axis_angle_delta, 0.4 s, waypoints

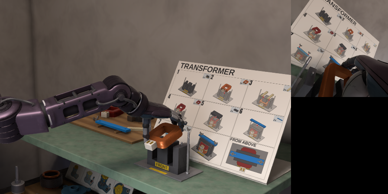R 544 -504 109, 31 9 -95, 95 -10 30, 81, tips 6 -11 102, 19 86 103, 4 91 103, -12 87 101, -24 97 79. Base. Camera -58 -1426 454, 50 84 -22, 86 -51 1

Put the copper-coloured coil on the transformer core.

position: 2.1 1.3 0.9; rotation: -0.29 0.96 0.00 14.6; gripper: 7.1; thumb: -0.2 3.2 0.2; index: -0.1 -1.5 0.2; middle: 0.0 -1.2 0.1; ring: 0.3 -1.1 0.1; little: 0.0 0.1 -0.1
base: 0.0 0.0 0.0
